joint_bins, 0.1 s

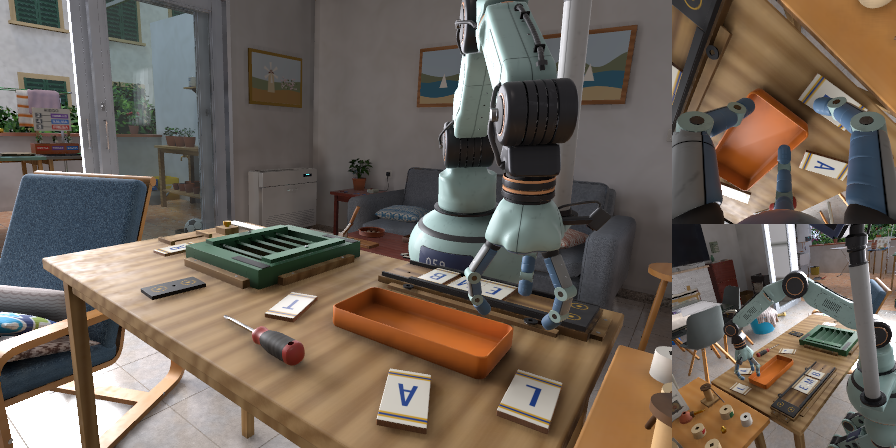R joints -31 41 77 0 64 23, 451 302 99, -18 -1 -98, 97 14 -18, 75, tips 0 -45 146, 40 23 147, -39 23 147. Torso joints 253. Base. Camera 1033 462 319, -75 -63 -21, -65 76 3

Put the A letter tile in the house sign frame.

133 135 113 125 136 115 134 128 128 128 128 128 128 128 128 128 128 128 128 128
